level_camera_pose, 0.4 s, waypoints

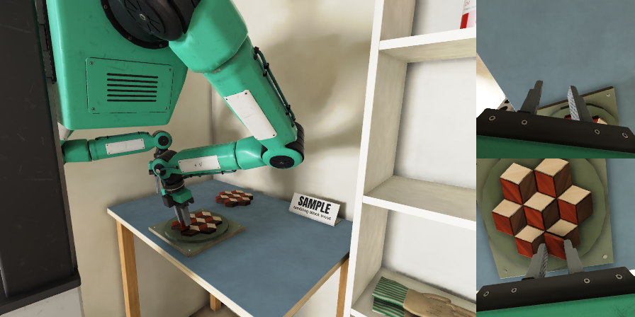R -181 387 814, 17 97 17, 72 0 -70, 28. L -301 350 1021, 0 100 0, 96 0 27, 42. Camera 452, 0 21 98, 100 0 0
R455597454517597517572500430028 L425587505500600500596500527042

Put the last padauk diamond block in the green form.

R455599454516597517572501430000
